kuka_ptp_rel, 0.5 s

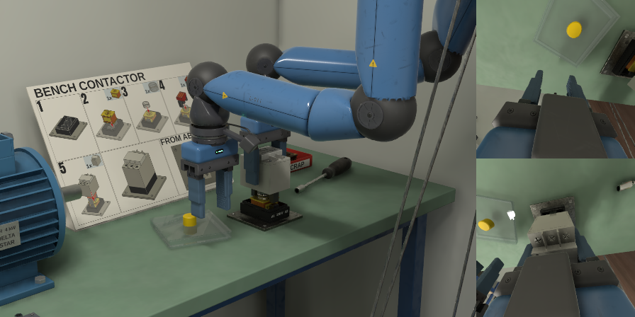R joints -40 15 79 0 -94 44, 423 78 93, 0 0 -100, -6 -100 0, 62. L joints 10 -7 105 0 -98 -14, 385 267 86, 0 0 -100, -7 -100 0, 50. Torso joints 786. Base. Camera -527 1154 559, 66 -69 -29, -73 -69 -1

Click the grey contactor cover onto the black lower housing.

R: PTP_REL {A1 0.05, A2 0.58, A3 -7.06, A4 0.00, A5 6.50, A6 -0.06}
R: GRIP(49.5)
